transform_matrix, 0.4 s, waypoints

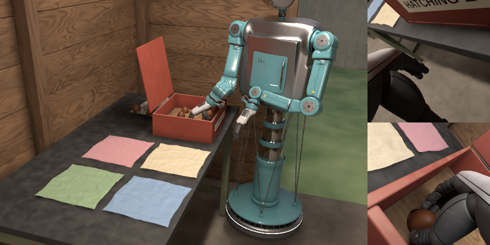R 469 -164 857, 1 0 -100, 64 -77 0, 37, tips 16 18 125, 21 70 125, 4 71 125. L 270 -30 797, -10 0 -99, -99 0 10, 96, tips 15 12 123, 21 -106 124, 4 -106 125. Base. Camera 1791 937 1618, -68 -62 -39, -68 74 1
right matrix: 0.766 0.643 0.008 0.469 0.643 -0.766 0.004 -0.164 0.009 0.003 -1.000 0.857; gripper: 0.037; thumb: 0.016 0.018 0.125; index: 0.021 0.070 0.125; middle: 0.004 0.071 0.125
left matrix: 0.001 -0.995 -0.104 0.270 -1.000 -0.001 0.003 -0.030 -0.003 0.104 -0.995 0.797; gripper: 0.096; thumb: 0.015 0.012 0.123; index: 0.021 -0.106 0.124; middle: 0.004 -0.106 0.125
base: 0.000 0.000 0.000

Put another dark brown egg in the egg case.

right matrix: 0.767 0.642 0.008 0.468 0.642 -0.767 0.003 -0.164 0.008 0.002 -1.000 0.855; gripper: 0.022; thumb: 0.015 0.029 0.123; index: 0.021 0.064 0.124; middle: 0.005 0.067 0.124
left matrix: 0.001 -0.995 -0.104 0.270 -1.000 -0.001 0.003 -0.030 -0.004 0.104 -0.995 0.797
